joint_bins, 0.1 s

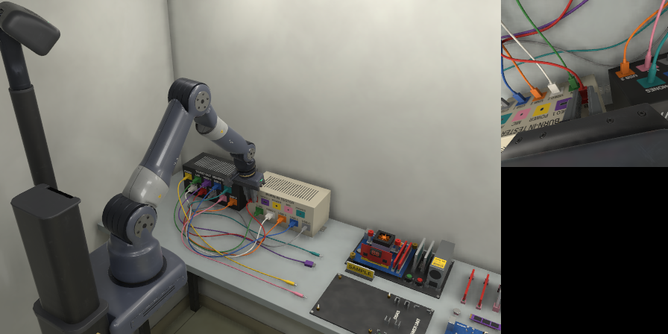R joints 6 48 85 3 33 -8, 584 -50 894, 23 0 -97, 0 100 0, 15. Torso joints 543. Base. Camera -652 -841 1825, 74 47 -48, 54 -84 -1

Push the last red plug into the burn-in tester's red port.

128 126 131 128 126 128 0 128 128 128 128
